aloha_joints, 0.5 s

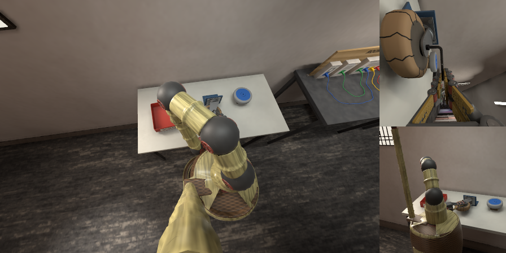R joints -42 40 49 120 -96 93 -61, 393 -44 941, 75 -66 0, 0 0 100, 5. Torso joints 259. Camera 30 192 1724, 36 -1 -93, -3 -100 0
[-0.733, 0.697, 0.855, 2.091, -1.669, 1.625, -1.068, 0.04, 0.259]

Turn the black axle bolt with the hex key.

[-0.704, 0.720, 0.859, 2.111, -1.741, 1.679, -1.022, 0.00, 0.259]
